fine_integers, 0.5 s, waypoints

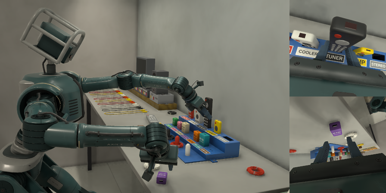R 469 -385 61, 19 68 -71, -97 26 0, 48. L 735 44 119, 66 17 -73, 25 -97 0, 44. Base. Camera 347 -1254 463, 7 98 -19, 100 -7 2
46900,-38484,6121,-14936,19436,6088,4809,73452,4357,11854,-28138,-3586,-11166,4355,0,0,0

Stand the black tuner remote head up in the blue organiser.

46887,-38488,6125,-14937,19431,6082,4809,73465,4297,9780,-28141,-3586,-11179,3378,2,6,0
